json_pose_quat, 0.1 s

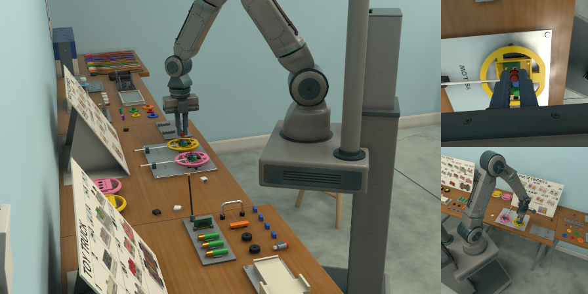R 469 -5 61, 0 0 -100, -86 -51 0, 11. Base. Camera -95 1601 674, 24 -90 -37, -97 -25 -3
{"arm": {"position": [0.469, -0.005, 0.061], "rotation": [0.002, -0.869, 0.495, 0.000], "gripper": 0.011}, "base": [0.000, 0.000, 0.000]}

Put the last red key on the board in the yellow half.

{"arm": {"position": [0.469, -0.005, 0.060], "gripper": 0.001}}
